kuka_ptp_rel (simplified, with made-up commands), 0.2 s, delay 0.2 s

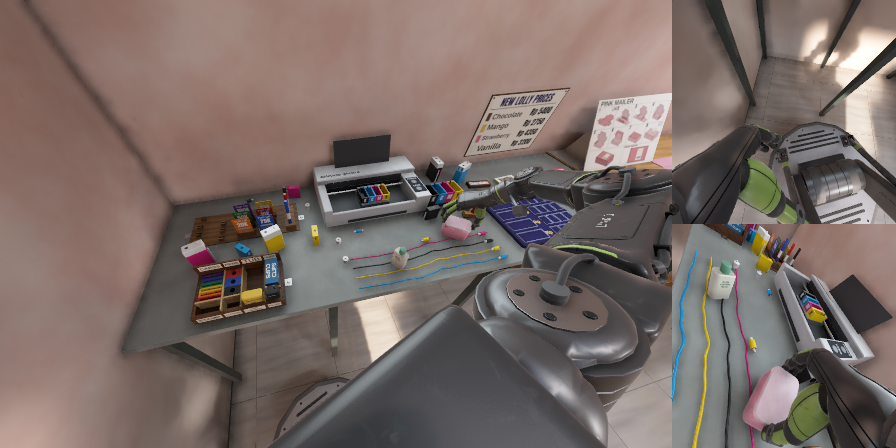R joints 68 90 -110 50 164 -60 -103, 293 -675 857, 1 0 -100, 85 52 1, 76, tips 15 2 125, 23 94 125, 6 94 125, -10 43 56, -22 42 51. L joints -44 12 5 107 42 -55 7, 109 186 632, -40 -54 -74, -85 -8 52, 96, tips 15 12 123, 21 -106 124, 4 -106 125, -13 -107 122, -28 -104 102. Torso joints 450. Base. Head -33 48. Camera 85 -45 1418, 57 -36 -74, -54 -84 0

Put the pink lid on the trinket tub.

R: PTP_REL {A1 0.35, A2 0.37, A3 0.35, A4 0.45, A5 -0.82, A6 -0.01, A7 0.52}
R: GRIP(86.4)
R: SET_thumb({thumb_x 0.3, thumb_y -4.2, thumb_z -0.2})
R: SET_index({index_x 0.1, index_y 3.5, index_z 0.0})
R: SET_middle({middle_x -0.5, middle_y 3.5, middle_z -0.1})
L: PTP_REL {A1 0.01, A2 0.04, A3 0.02, A4 -0.06, A5 0.10, A6 0.02, A7 -0.05}
